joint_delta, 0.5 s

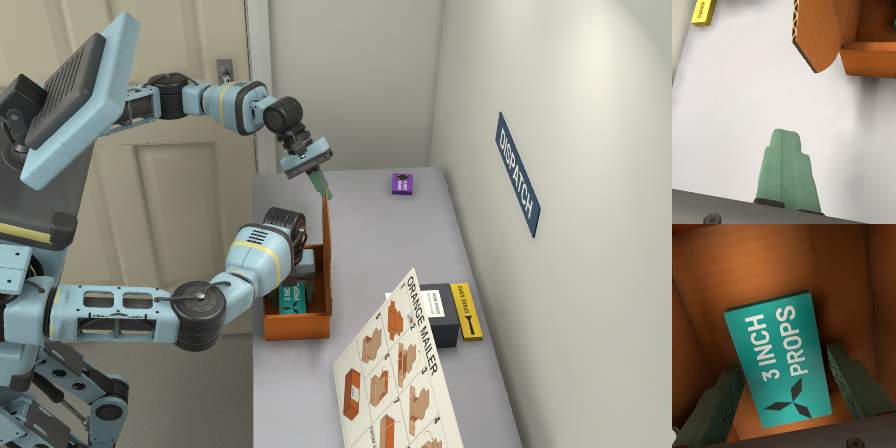R joints 100 2 -88 66 75 -85 -26, 550 25 869, 5 -1 -100, 100 0 5, 68. L joints 93 49 -67 87 86 -59 -65, 642 243 978, 44 -46 -77, -87 0 -50, 0. Torso joints 440. Base. Camera 540 -1266 2200, 6 75 -65, 100 -8 0

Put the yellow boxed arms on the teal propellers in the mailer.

R561512521533547451514500 L500500500500500500500501 B500500500
